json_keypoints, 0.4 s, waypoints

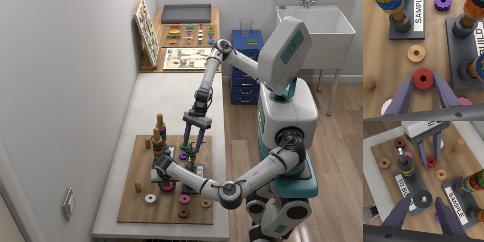R 458 38 161, 21 31 -93, 82 -57 0, 58. L 566 169 31, 3 -37 -93, -100 -10 0, 48. Base. Camera 386 1319 1335, 7 -78 -62, -100 -6 -4
{"right": {"points": [433.0, 0.4, 272.3, 426.4, 59.9, 161.3, 490.3, 15.9, 161.0]}, "left": {"points": [561.8, 213.4, 142.8, 532.1, 165.6, 31.5, 599.8, 172.3, 31.3]}, "base": [0.0, 0.0, 0.000]}

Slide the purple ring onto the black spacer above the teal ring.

{"right": {"points": [427.0, -44.1, 274.8, 420.0, 14.8, 163.5, 483.9, -29.1, 163.3]}, "left": {"points": [555.4, 211.9, 210.2, 526.2, 167.1, 98.8, 584.2, 167.1, 98.7]}}
